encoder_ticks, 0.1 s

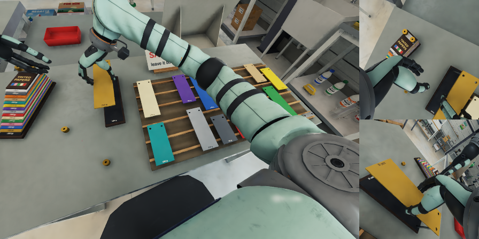R joints 83 26 -41 75 110 -96 1, 569 34 97, 3 -2 -100, 10 100 -1, 53, tips 14 5 105, 17 71 105, 3 71 106. L joints 130 51 -128 69 -58 77 -111, 622 161 148, -18 -70 -69, -33 -62 72, 30, tips 13 -18 104, 20 -60 106, 5 -61 105. Torso joints 177. Base. Head -26 49. Camera 172 -33 426, 42 -29 -86, -42 -90 9
2996,2347,1586,2907,3303,961,2060,53,14,5,105,17,71,105,3,71,106,3527,2631,597,2836,1391,2928,780,30,13,-18,104,20,-60,106,5,-61,105,177,0,0,2048,1755,2603

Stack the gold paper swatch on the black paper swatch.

2993,2346,1584,2909,3296,964,2058,38,14,22,105,17,62,105,4,64,105,3527,2630,597,2836,1391,2928,779,30,13,-17,105,20,-61,106,5,-61,105,177,0,0,2048,1755,2603
